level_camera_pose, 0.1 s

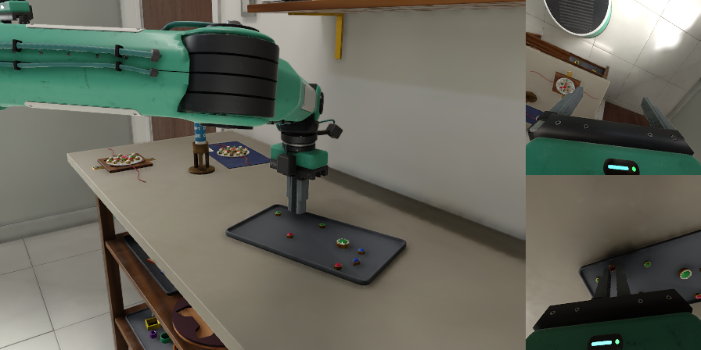R 69 345 830, 0 100 -1, 70 0 -71, 11. L -663 62 1259, 0 100 0, -74 0 67, 110. Base. Camera 1174, 0 32 95, 100 0 0
R517586458500600499570500429011 L334516565500600500426500567110 B500500500

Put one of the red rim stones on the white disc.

R510581462500600499572500431009
